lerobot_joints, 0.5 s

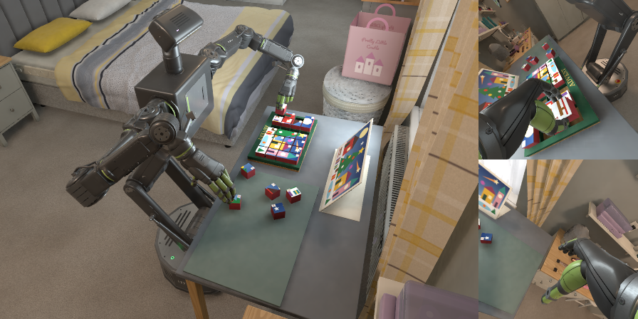R joints 99 94 -59 120 -87 91 -154, 351 -409 1177, 0 -1 -100, 100 0 0, 96, tips 15 -12 123, 21 106 124, 4 106 125, -13 107 122, -28 104 102. L joints 59 87 -85 77 135 -82 -112, 298 483 864, -8 -9 -99, 1 100 -9, 41, tips 16 -18 124, 23 -74 125, 6 -74 125, -10 -42 56, -22 -42 51. Torso joints 434. Base. Camera 692 -1000 1909, -29 67 -68, 93 36 -4
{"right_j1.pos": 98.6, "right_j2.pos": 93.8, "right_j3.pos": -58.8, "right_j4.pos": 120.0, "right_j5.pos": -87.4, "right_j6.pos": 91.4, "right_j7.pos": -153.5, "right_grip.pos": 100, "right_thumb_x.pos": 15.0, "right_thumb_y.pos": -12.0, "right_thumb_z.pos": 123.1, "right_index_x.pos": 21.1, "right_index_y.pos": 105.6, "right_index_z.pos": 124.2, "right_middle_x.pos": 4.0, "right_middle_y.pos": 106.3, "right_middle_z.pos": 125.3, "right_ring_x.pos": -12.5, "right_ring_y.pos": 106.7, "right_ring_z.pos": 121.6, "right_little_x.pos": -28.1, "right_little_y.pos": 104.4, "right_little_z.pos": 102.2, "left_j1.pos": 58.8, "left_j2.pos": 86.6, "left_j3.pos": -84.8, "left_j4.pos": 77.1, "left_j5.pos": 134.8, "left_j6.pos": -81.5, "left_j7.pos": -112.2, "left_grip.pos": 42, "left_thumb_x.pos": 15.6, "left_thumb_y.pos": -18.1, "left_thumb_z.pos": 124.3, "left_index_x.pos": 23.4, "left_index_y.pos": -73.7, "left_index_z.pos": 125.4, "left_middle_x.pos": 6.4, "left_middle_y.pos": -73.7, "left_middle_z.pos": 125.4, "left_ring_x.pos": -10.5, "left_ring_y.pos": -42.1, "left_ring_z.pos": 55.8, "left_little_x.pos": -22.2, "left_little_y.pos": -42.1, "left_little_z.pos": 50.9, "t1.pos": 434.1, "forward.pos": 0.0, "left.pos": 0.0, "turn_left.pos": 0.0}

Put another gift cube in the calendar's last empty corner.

{"right_j1.pos": 98.6, "right_j2.pos": 93.8, "right_j3.pos": -58.8, "right_j4.pos": 120.0, "right_j5.pos": -87.4, "right_j6.pos": 91.4, "right_j7.pos": -153.5, "right_grip.pos": 100, "right_thumb_x.pos": 14.9, "right_thumb_y.pos": -12.0, "right_thumb_z.pos": 123.1, "right_index_x.pos": 21.1, "right_index_y.pos": 105.6, "right_index_z.pos": 124.3, "right_middle_x.pos": 3.9, "right_middle_y.pos": 106.3, "right_middle_z.pos": 125.3, "right_ring_x.pos": -12.6, "right_ring_y.pos": 106.7, "right_ring_z.pos": 121.6, "right_little_x.pos": -28.2, "right_little_y.pos": 104.3, "right_little_z.pos": 102.2, "left_j1.pos": 55.8, "left_j2.pos": 84.0, "left_j3.pos": -86.1, "left_j4.pos": 73.6, "left_j5.pos": 136.6, "left_j6.pos": -79.4, "left_j7.pos": -116.0, "left_grip.pos": 27, "left_thumb_x.pos": 16.5, "left_thumb_y.pos": -32.9, "left_thumb_z.pos": 121.4, "left_index_x.pos": 22.7, "left_index_y.pos": -66.5, "left_index_z.pos": 124.2, "left_middle_x.pos": 6.1, "left_middle_y.pos": -66.6, "left_middle_z.pos": 123.9, "left_ring_x.pos": -10.7, "left_ring_y.pos": -42.3, "left_ring_z.pos": 55.7, "left_little_x.pos": -21.8, "left_little_y.pos": -42.1, "left_little_z.pos": 50.8, "t1.pos": 434.1, "forward.pos": 0.0, "left.pos": 0.0, "turn_left.pos": 0.0}
